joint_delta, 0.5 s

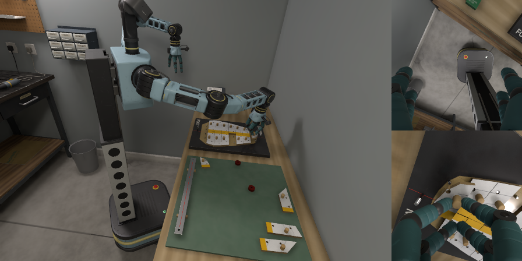R joints 73 36 -70 51 -99 87 13, 603 -304 80, 0 14 -99, -100 1 0, 9, tips 19 -12 131, 19 13 131, -19 7 131, -19 -7 130. L joints -10 128 32 128 -49 80 -41, 342 228 293, 0 0 -100, 0 -100 0, 112, tips 19 66 131, 19 -66 131, -19 -66 131, -19 66 131. Torso joints 745. Base. Camera -98 -1049 678, 36 76 -54, 91 -40 5

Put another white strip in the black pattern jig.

R477505498506494465505491t500504498i500494498m500497499r500503499 B500500500
